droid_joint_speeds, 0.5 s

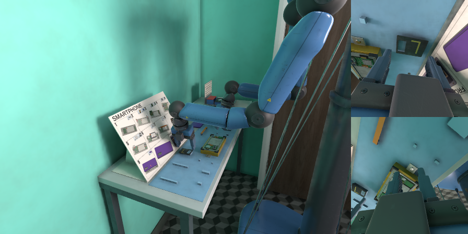R joints -19 -13 115 3 -88 70, 385 -99 846, 21 13 -97, -75 -61 -25, 34. L joints -4 13 81 19 -94 91, 513 112 825, -2 -33 -94, 100 -7 0, 70. Torso joints 731. Base. Camera 210 917 1309, 37 -85 -36, -92 -38 -5

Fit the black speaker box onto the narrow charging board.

[1.09, -0.04, 0.02, 0.41, -0.38, 0.17, 0.64, 0.00, 0.00, 0.00, 0.00, 0.00, 0.00, 0.26, 0.000, 0.000, 0.000, 0.000]
